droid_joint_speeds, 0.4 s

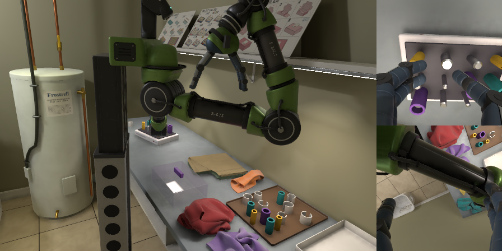R joints 29 79 128 20 115 -14, 233 -342 1480, 0 0 -100, 100 0 0, 126, tips 0 -75 146, 12 74 147, -12 74 147. L joints 86 24 97 -24 -87 -147, 73 778 1007, 0 1 -100, -57 82 1, 37, tips 0 28 145, 12 -26 146, -12 -27 147. Torso joints 674. Base. Camera 37 -1031 1590, 15 94 -32, 99 -15 5

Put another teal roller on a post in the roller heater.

[0.00, 0.00, 0.00, 0.00, 0.00, 0.00, 0.00, 0.000, 0.000, 0.000, 0.000, 0.000, 0.000, 0.000, 0.000, 0.000, -0.33, -0.45, 0.61, 0.01, -0.15, -0.06, 0.70, 0.000, 0.000, 0.000, 0.000, -0.002, 0.000, 0.000, 0.000, 0.000, 0.000, 0.000, 0.000, 0.000]
